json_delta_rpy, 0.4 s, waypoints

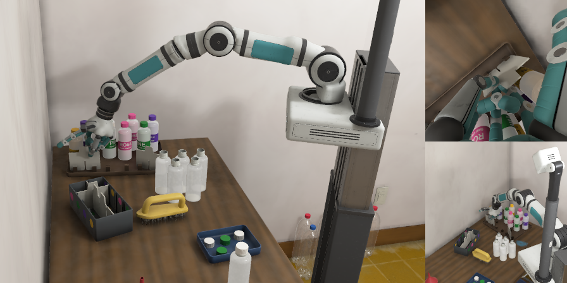R 839 86 78, 31 11 -94, 33 -94 0, 1, tips 0 -4 145, 112 -36 129, 6 9 145, -6 9 145, 20 7 93. Base. Camera 226 1565 854, 11 -90 -41, -99 -15 6

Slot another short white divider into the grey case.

{"arm": {"position": {"x": -1.8, "y": 2.2, "z": 35.4}, "rotation": {"roll": 0.0, "pitch": 0.1, "yaw": 0.0}, "grip": 0.00, "thumb": {"thumb_x": 0.0, "thumb_y": 16.9, "thumb_z": -12.7}, "index": {"index_x": -0.2, "index_y": 0.3, "index_z": -0.3}, "middle": {"middle_x": -8.8, "middle_y": -12.4, "middle_z": -9.7}, "ring": {"ring_x": 8.9, "ring_y": -11.9, "ring_z": -9.5}, "little": {"little_x": 0.1, "little_y": 0.0, "little_z": -0.3}}}
